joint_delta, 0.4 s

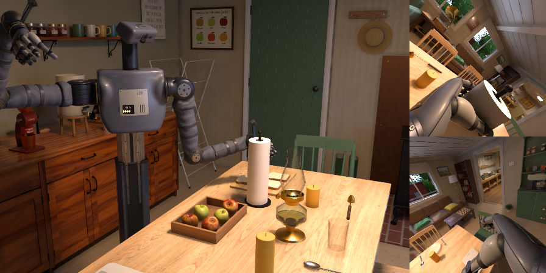R joints 88 66 -28 104 87 -90 74, 496 -311 691, 33 69 -64, 92 -38 6, 96, tips 15 -12 123, 21 106 124, 4 106 125, -13 107 122, -28 104 102. L joints -1 6 93 96 92 -96 12, 263 542 253, 77 -64 1, -64 -77 0, 87, tips 16 7 125, 20 -95 126, 4 -95 126, -12 -94 123, -27 -92 108. Torso joints 788. Camera 1838 -198 746, -93 28 -24, 29 96 0

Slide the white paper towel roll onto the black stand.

R501499499500499500500500 L500500499499498500501496t500501500i500499500m500499500r500499500l500498500
